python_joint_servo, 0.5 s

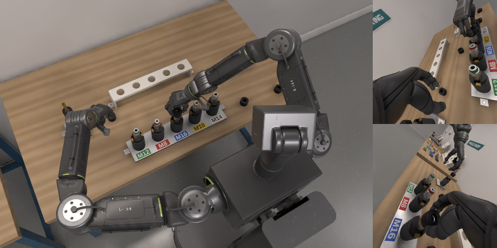R joints 124 9 -141 108 104 -6 18, 462 47 159, 0 2 -100, 39 92 2, 30, tips 11 17 104, 21 59 106, 5 60 105, -8 36 47, -19 36 42. L joints 101 72 -103 100 107 -52 -24, 524 314 202, 0 0 -100, -70 71 0, 35, tips 12 -16 105, 20 -62 105, 6 -63 105, -8 -34 56, -18 -33 50. Torso joints 773. Base. Camera -79 367 1284, 38 -26 -89, -48 -87 5
right.servo_j([2.169, 0.159, -2.454, 1.887, 1.821, -0.098, 0.320])
right.gripper.move(0.030)
right.move_thumb(0.011, 0.017, 0.104)
right.move_index(0.021, 0.059, 0.106)
right.move_middle(0.005, 0.060, 0.105)
right.move_ring(-0.008, 0.036, 0.047)
right.move_little(-0.019, 0.036, 0.042)
left.servo_j([1.757, 1.264, -1.805, 1.737, 1.859, -0.902, -0.416])
left.gripper.move(0.035)
left.move_thumb(0.012, -0.016, 0.105)
left.move_index(0.020, -0.062, 0.105)
left.move_middle(0.006, -0.063, 0.105)
left.move_ring(-0.008, -0.034, 0.056)
left.move_little(-0.018, -0.033, 0.050)
torso.move(0.773)
base.move(0.000, 0.000, 0.000)

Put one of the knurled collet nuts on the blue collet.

right.servo_j([1.910, 0.299, -2.121, 1.739, 1.982, -0.549, -0.230])
right.gripper.move(0.032)
right.move_thumb(0.011, 0.015, 0.104)
right.move_index(0.020, 0.060, 0.106)
right.move_middle(0.005, 0.061, 0.105)
right.move_ring(-0.008, 0.035, 0.047)
right.move_little(-0.018, 0.036, 0.042)
left.servo_j([1.754, 1.262, -1.805, 1.734, 1.860, -0.899, -0.419])
left.gripper.move(0.034)
left.move_index(0.020, -0.063, 0.105)
left.move_ring(-0.008, -0.034, 0.055)
left.move_little(-0.017, -0.033, 0.049)
